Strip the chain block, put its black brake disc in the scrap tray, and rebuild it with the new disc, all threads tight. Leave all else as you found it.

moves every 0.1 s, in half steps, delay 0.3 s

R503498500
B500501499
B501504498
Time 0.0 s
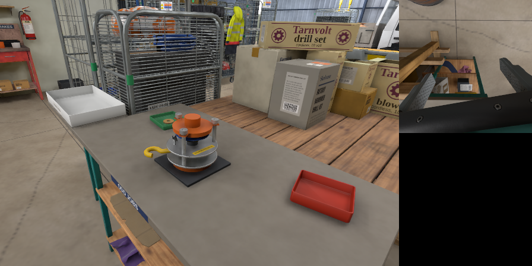C526 R636536237500600500442500418110

B503509495
B504515493
B506520490
B507524488
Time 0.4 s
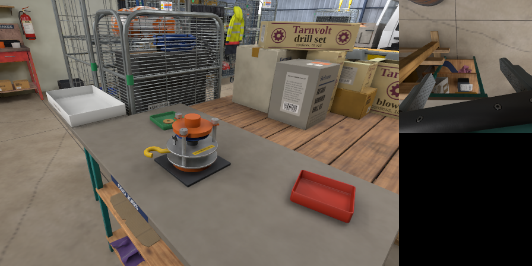C526 R636536237500600500442500419110

B509528485
B509532483
B511536481
B512541479
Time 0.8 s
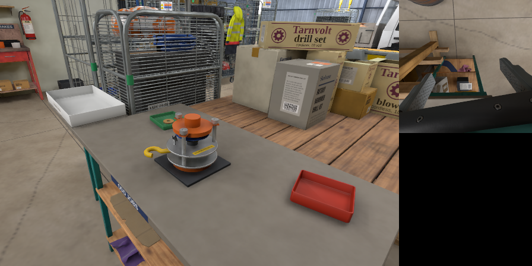C526 R630536236500600500439500420110

B514545477
B515549475
B516552473
B517555471
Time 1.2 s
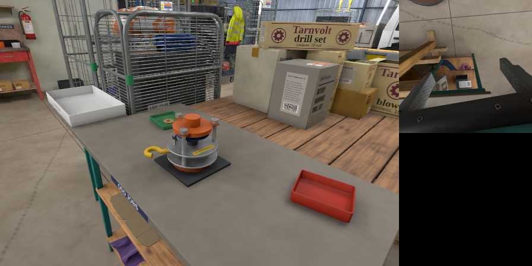C526 R619536236500600500435500424110

B518558469
B519561468
B520564466
B521566465
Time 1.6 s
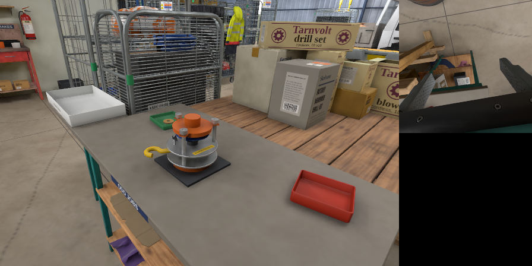C526 R603536237500600500429500430110

B522569464
B522570464
B523572463
B523573462
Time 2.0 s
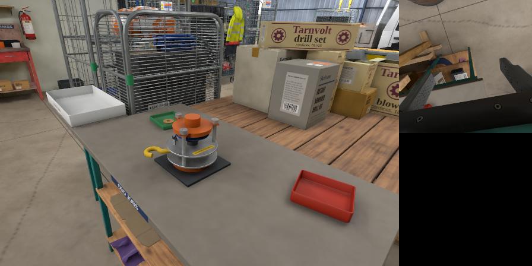C526 R584536239500600500422500437110

B524574461
B524574461
B524575461
B524575460
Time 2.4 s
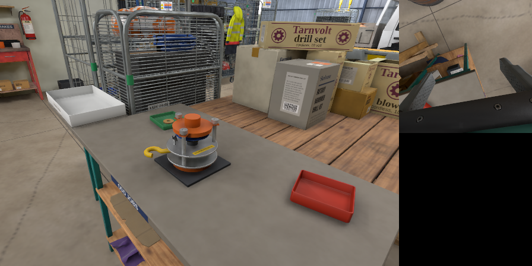C526 R563536244500600500416500446110

B524574460
B524574461
B523573462
B523572463
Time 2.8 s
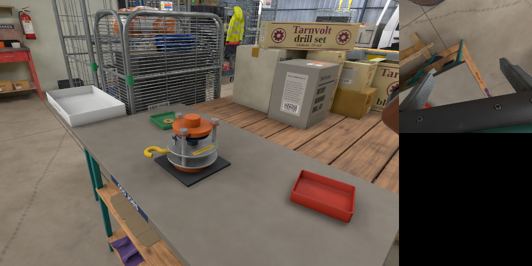C526 R542536252500600500410500456110

B522570463
B522569464
B521567465
B521565466
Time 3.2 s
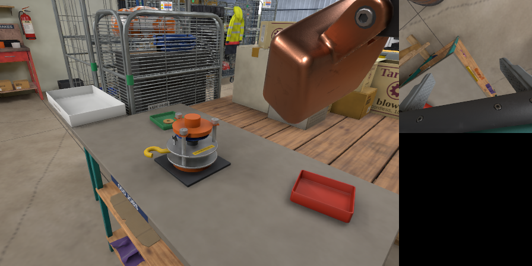C526 R523536261500600500406500466110

B519562467
B518559469
B517556471
B517552473
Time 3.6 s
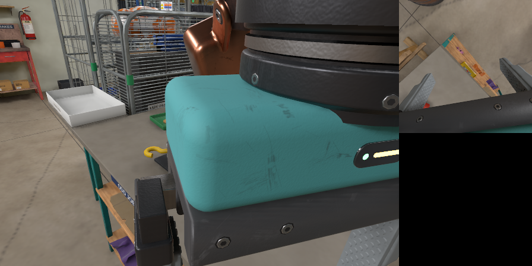C526 R506536272500600500403500476110

B515549474
B514545476
B513542478
B512538481
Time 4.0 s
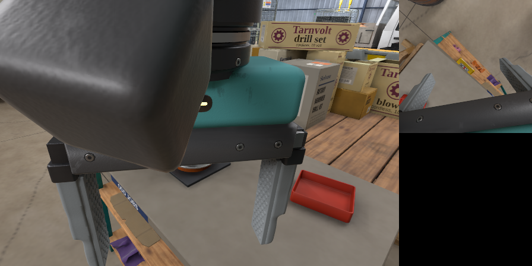C526 R493536282500600500401500484110

B510533483
B508528485
B507524487
B506520490
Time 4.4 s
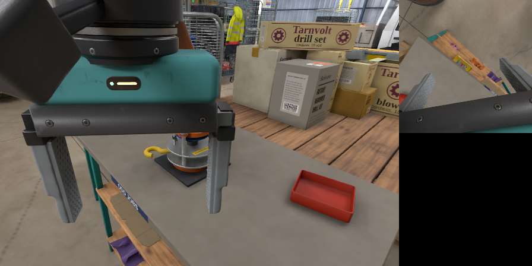C526 R484536290500600500401500490110

B504516492
B503511494
hold
B501502499
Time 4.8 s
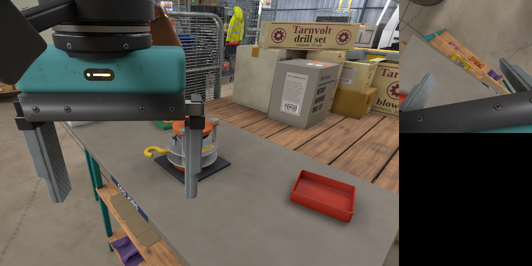C526 R480536294500600500400500493110

B501504498
B502509495
B504514493
B505518491
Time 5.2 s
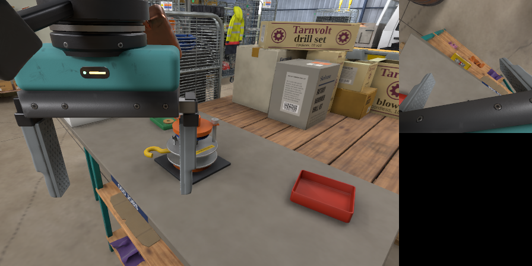C526 R479536296500600500400500494110

B507523488
B508528486
B510532484
B511536481
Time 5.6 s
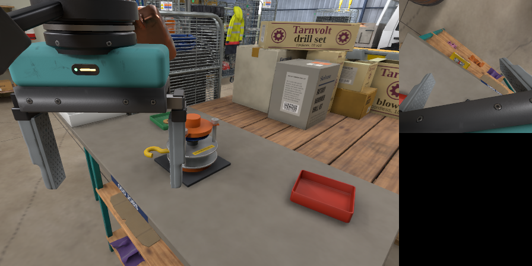C526 R476536299500600500400500497110

B512540479
B513544477
B515548475
B516552473
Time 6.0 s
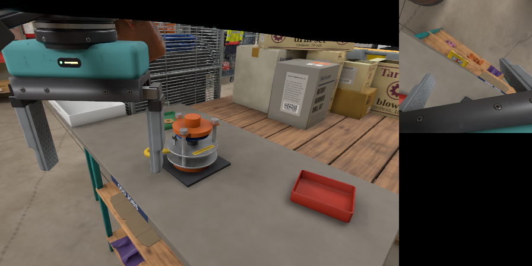C526 R469536306500600500400500502110

B517555471
B518558470
B519560468
B520563467
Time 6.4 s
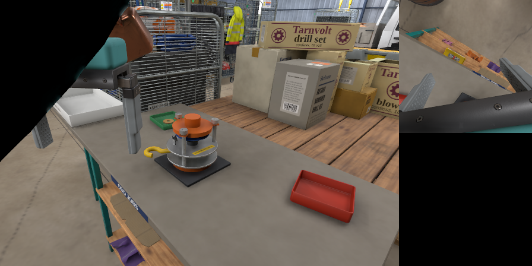C526 R460536318500600500400500509110

B521566466
B522568465
B522570463
B523571462
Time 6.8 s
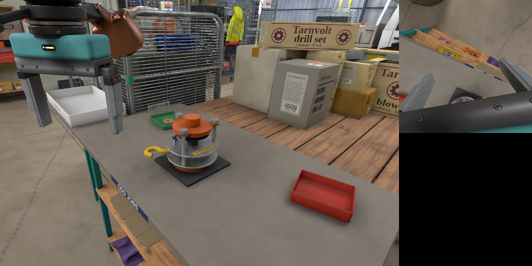C526 R451536333500600500402500518110

B523573462
B524574462
B524574461
B524574461
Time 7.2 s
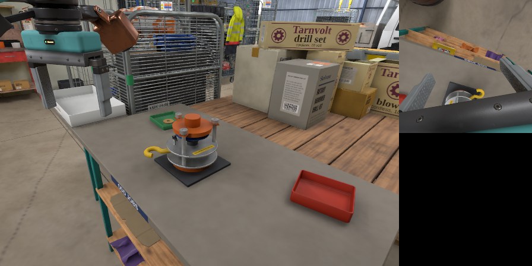C526 R441536351500600500404500529110

B524575461
B524575461
B524574461
B523573462
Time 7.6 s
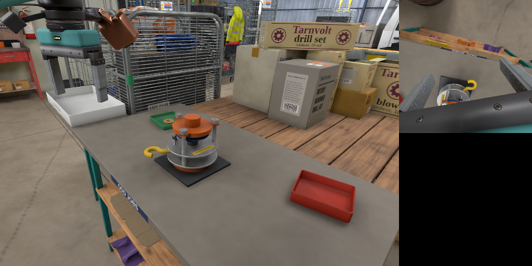C526 R433536372500600500408500539110

B523572462
B522571463
B522569464
B521567465
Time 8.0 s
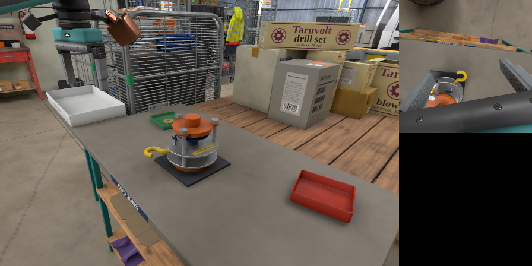C526 R428536393500600500413500549110

B521565466
B520563467
B519560469
B518556471
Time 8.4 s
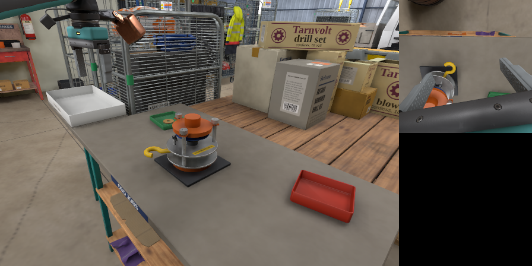C526 R425536413500600500419500558110

B516553472
B515550474
B514547476
B513543478
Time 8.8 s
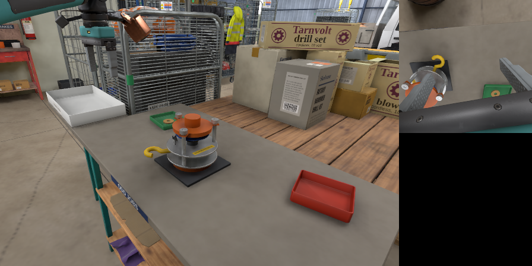C526 R424536431500600500424500565110

B512538480
B511534482
B509530484
B507526486
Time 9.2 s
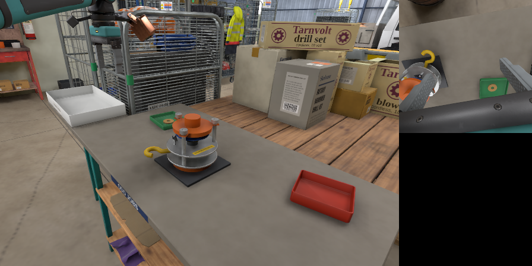C526 R424536444500600500429500570110

B506521489
B505516492
B504512494
B502507496
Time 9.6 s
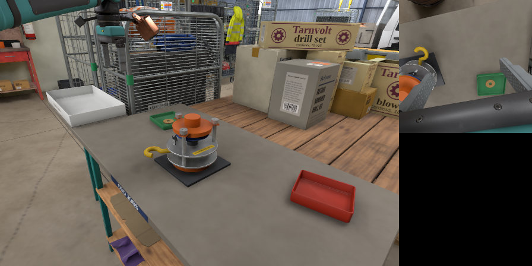C526 R425536453500600500432500573110

hold
hold
hold
hold
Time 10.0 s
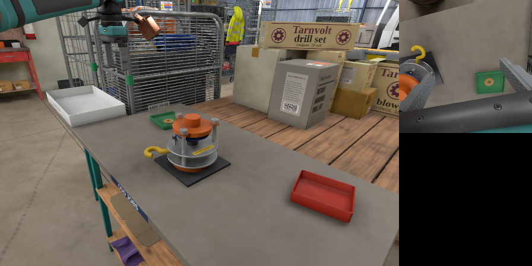C526 R426536456500600500433500574110

R513492478503498497460
R528486453506494495460
R550476417508494491460
R563470395508492491460
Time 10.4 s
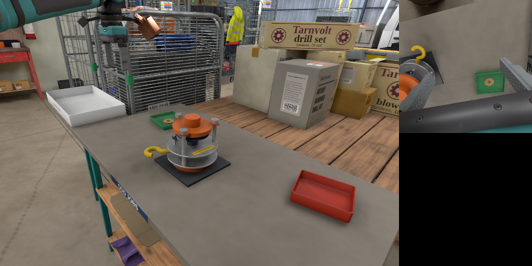C526 R426536456500600500433500574110

R576466379508494491470
R580464374509492492500
R581464370508494491500
R580464368509494489500
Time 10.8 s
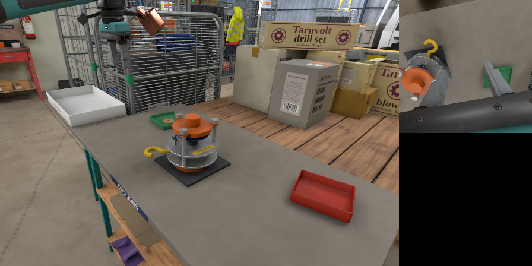C526 R435532441505600505430500571049

R581464370508494491500
R580464371508492491500
R578466378508492491500
R571468386508492491500
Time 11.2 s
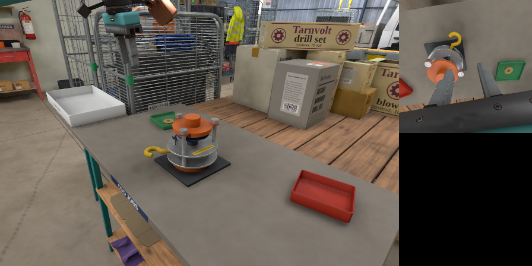C526 R450526418509599511427499568040

R557474409508494491500
R540480435508494491500
R520488465
hold
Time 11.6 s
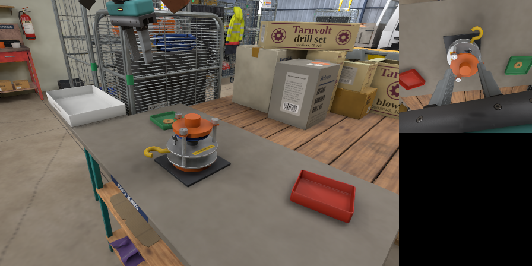C526 R464520396513598517424499565040

hold
hold
R499498498
hold
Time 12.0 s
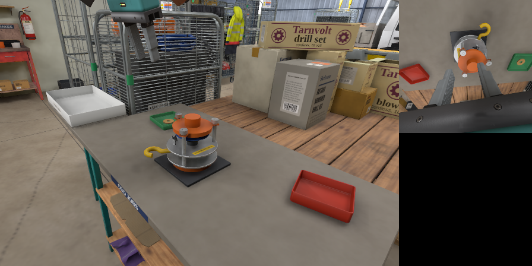C526 R468518390516597520422500563040

hold
hold
R497496497
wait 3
R504488502498530501500
R512482505497564505500
